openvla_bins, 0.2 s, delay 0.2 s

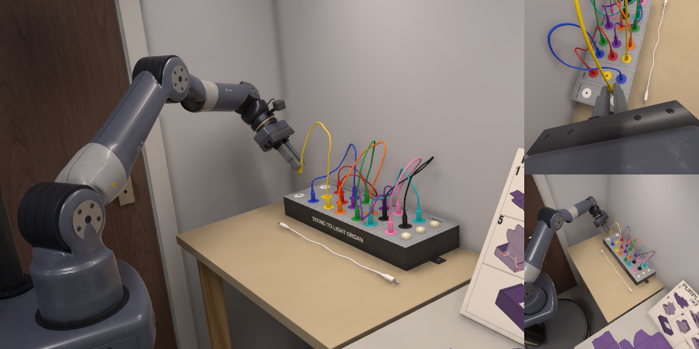R 92 -28 1424, 63 77 -13, -50 27 -83, 9. Base. Camera 554, -11 -95 -30

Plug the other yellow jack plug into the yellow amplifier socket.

142 141 128 129 132 127 1 128 128 128
